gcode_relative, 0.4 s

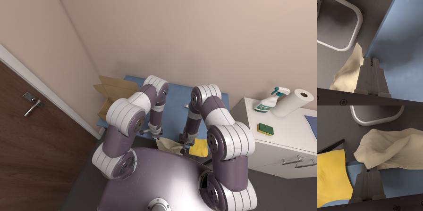R 295 -89 837, -1 0 -100, 1 100 0, 2. L 304 110 831, 0 -1 -100, 97 25 0, 2. Base. Camera 12 18 1678, 55 14 -82, 24 -97 0

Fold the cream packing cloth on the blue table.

T1 G91 G1 X12.2 Y-0.1 Z-12.8 A0.0 B0.0 C0.0 S2.7
T2 G91 G1 X9.5 Y-0.3 Z-8.0 A0.0 B0.0 C0.0 S2.4
